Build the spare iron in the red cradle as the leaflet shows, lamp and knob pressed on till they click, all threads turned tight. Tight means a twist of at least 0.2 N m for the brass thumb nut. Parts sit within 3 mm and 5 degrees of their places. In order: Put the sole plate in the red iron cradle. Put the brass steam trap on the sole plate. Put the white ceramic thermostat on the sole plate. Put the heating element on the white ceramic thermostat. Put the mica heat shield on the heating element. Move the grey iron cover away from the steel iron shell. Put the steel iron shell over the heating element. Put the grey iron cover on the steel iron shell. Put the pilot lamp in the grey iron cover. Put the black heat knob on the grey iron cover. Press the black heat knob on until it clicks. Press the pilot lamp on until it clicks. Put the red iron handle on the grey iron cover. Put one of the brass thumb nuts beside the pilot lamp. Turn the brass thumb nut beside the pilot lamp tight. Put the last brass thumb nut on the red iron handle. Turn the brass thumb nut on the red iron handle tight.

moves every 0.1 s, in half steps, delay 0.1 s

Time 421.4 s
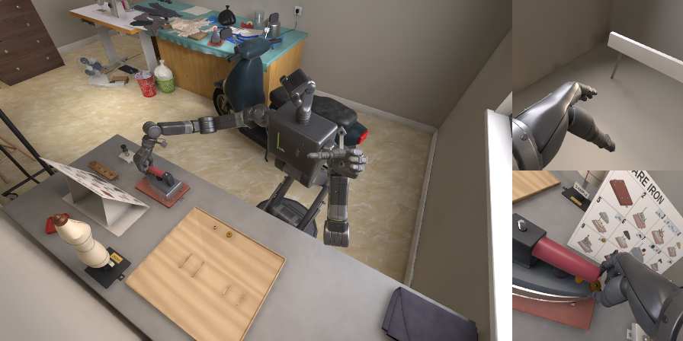C548 R368748469502600501441502419007t507530624i520561625m506545570r490541562l479540556e439722533 L548607360420456460440559555096t515512623i521394624m504394625r487393622l472396602e583718367

Rt508499500i496502500
Rt506498500i497504500
Rt505496500i498506500
Rt500497500i501504500
Rt494499500i507502500
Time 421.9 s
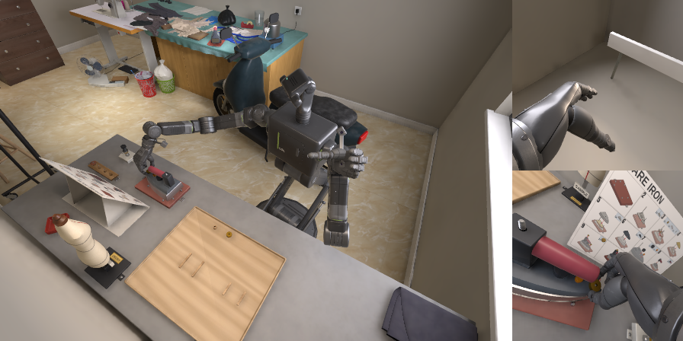C548 R368748469502600501441502420014t515526624i515566625m506545570r490541562l479540556e439722534 L548607360420456460440559555096t515512623i521394624m504394625r487393622l472396602e583717367

Rt488503500i512497500
Rt486507500i514494500
Rt491508500i509492500
Rt499510500i501490499
Rt508514499i494487497
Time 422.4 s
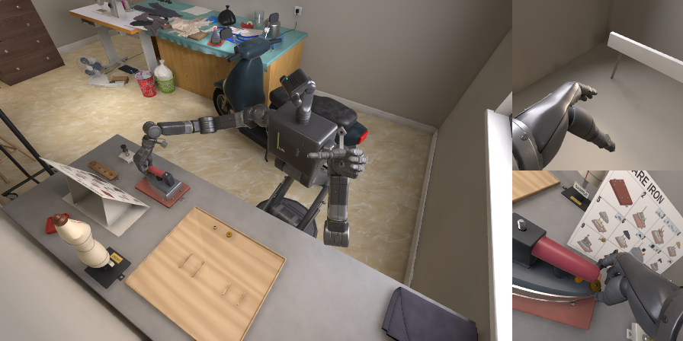C548 R368748469502600501441502420006t500531624i531561625m506545570r490541562l479540556e439722534 L548607360420456460440559555096t515512623i521394624m504394625r487393622l472396602e583717367

Rt512515497i492485495
Rt513510499i494490497
Rt513509498
Rt514510498i495490496
Rt514511497i494490495
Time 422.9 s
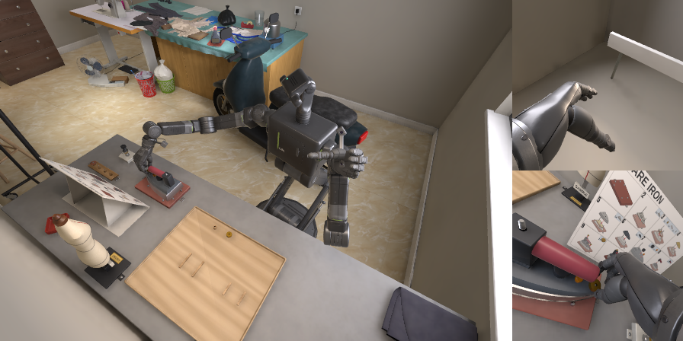C548 R368748469502600501441502419002t502533624i527557625m506545570r490541562l479540556e439721534 L548607360420456460440559555096t515512623i521394624m504394625r487393622l472396602e583718367

Rt515512496i494490494
Rt515513496i493490495
Rt516514496
Rt515515496i495488496
Rt515516495
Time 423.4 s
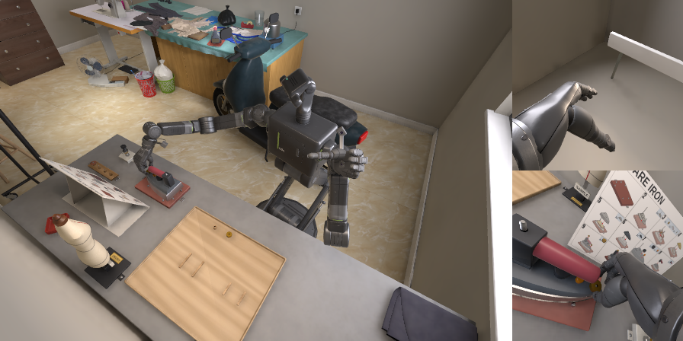C548 R368748469502600501441502419008t505530624i519560625m506545570r490541562l479540556e439722533 L548607359420456460440559555096t515512623i521394624m504394625r487393622l472396602e583718367

Rt510513496i499490496
Rt509504499i499498499
Rt508496500i499506500
Ri499507500
Rt506497500
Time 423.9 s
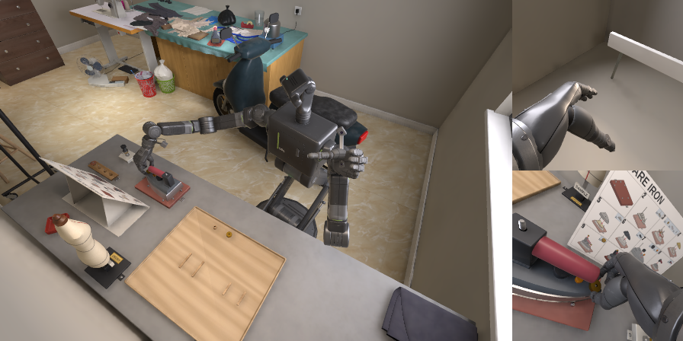C548 R368748469502600501441502419014t512526624i516565625m506545570r490541562l479540556e439722534 L548607360420456460440559555096t515512623i521394624m504394625r487393622l472396602e583717367

hold
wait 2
Rm500500502r500500501
Rt500500501i500500501m500499504r500499503l500499502
Rl500499503
R502498501500498500500t500498500i500503500
